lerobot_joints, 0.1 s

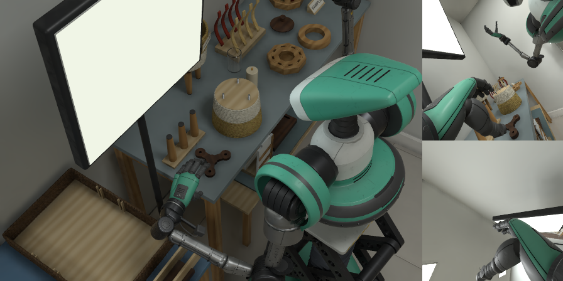R joints 42 28 22 127 -57 38 -70, 309 -262 691, -40 36 85, 81 57 14, 96, tips 15 -12 123, 21 106 124, 4 106 125, -13 107 122, -28 104 102. L joints -6 14 36 120 111 -97 -59, 330 235 178, 21 -74 -64, -25 59 -77, 78, tips 15 0 124, 21 -93 125, 4 -93 125, -12 -94 122, -28 -95 107. Torso joints 275. Base. Camera -351 832 1506, 45 -43 -78, -72 -69 -4
{"right_j1.pos": 41.5, "right_j2.pos": 28.0, "right_j3.pos": 22.4, "right_j4.pos": 127.4, "right_j5.pos": -56.8, "right_j6.pos": 37.8, "right_j7.pos": -69.6, "right_grip.pos": 100, "right_thumb_x.pos": 15.0, "right_thumb_y.pos": -12.0, "right_thumb_z.pos": 123.1, "right_index_x.pos": 21.1, "right_index_y.pos": 105.7, "right_index_z.pos": 124.2, "right_middle_x.pos": 4.0, "right_middle_y.pos": 106.3, "right_middle_z.pos": 125.3, "right_ring_x.pos": -12.5, "right_ring_y.pos": 106.7, "right_ring_z.pos": 121.6, "right_little_x.pos": -28.1, "right_little_y.pos": 104.4, "right_little_z.pos": 102.2, "left_j1.pos": -6.2, "left_j2.pos": 14.5, "left_j3.pos": 35.8, "left_j4.pos": 119.9, "left_j5.pos": 110.9, "left_j6.pos": -96.6, "left_j7.pos": -59.4, "left_grip.pos": 81, "left_thumb_x.pos": 15.1, "left_thumb_y.pos": -0.3, "left_thumb_z.pos": 124.1, "left_index_x.pos": 21.0, "left_index_y.pos": -93.1, "left_index_z.pos": 125.2, "left_middle_x.pos": 4.1, "left_middle_y.pos": -93.3, "left_middle_z.pos": 125.3, "left_ring_x.pos": -12.4, "left_ring_y.pos": -93.8, "left_ring_z.pos": 121.5, "left_little_x.pos": -28.0, "left_little_y.pos": -95.4, "left_little_z.pos": 106.8, "t1.pos": 274.6, "forward.pos": 0.0, "left.pos": 0.0, "turn_left.pos": 0.0}

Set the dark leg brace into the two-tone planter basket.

{"right_j1.pos": 41.4, "right_j2.pos": 29.1, "right_j3.pos": 15.6, "right_j4.pos": 125.3, "right_j5.pos": -55.6, "right_j6.pos": 24.9, "right_j7.pos": -55.0, "right_grip.pos": 100, "right_thumb_x.pos": 14.9, "right_thumb_y.pos": -12.0, "right_thumb_z.pos": 123.1, "right_index_x.pos": 21.1, "right_index_y.pos": 105.6, "right_index_z.pos": 124.3, "right_middle_x.pos": 3.9, "right_middle_y.pos": 106.3, "right_middle_z.pos": 125.3, "right_ring_x.pos": -12.6, "right_ring_y.pos": 106.7, "right_ring_z.pos": 121.6, "right_little_x.pos": -28.1, "right_little_y.pos": 104.3, "right_little_z.pos": 102.2, "left_j1.pos": -6.2, "left_j2.pos": 14.5, "left_j3.pos": 35.8, "left_j4.pos": 119.9, "left_j5.pos": 110.9, "left_j6.pos": -96.6, "left_j7.pos": -59.4, "left_grip.pos": 81, "left_thumb_x.pos": 15.2, "left_thumb_y.pos": 0.2, "left_thumb_z.pos": 124.7, "left_index_x.pos": 21.0, "left_index_y.pos": -93.1, "left_index_z.pos": 124.8, "left_middle_x.pos": 4.1, "left_middle_y.pos": -93.9, "left_middle_z.pos": 125.3, "left_ring_x.pos": -12.5, "left_ring_y.pos": -93.6, "left_ring_z.pos": 121.6, "left_little_x.pos": -28.0, "left_little_y.pos": -95.3, "left_little_z.pos": 106.8, "t1.pos": 274.6, "forward.pos": 0.1, "left.pos": 0.0, "turn_left.pos": 0.0}
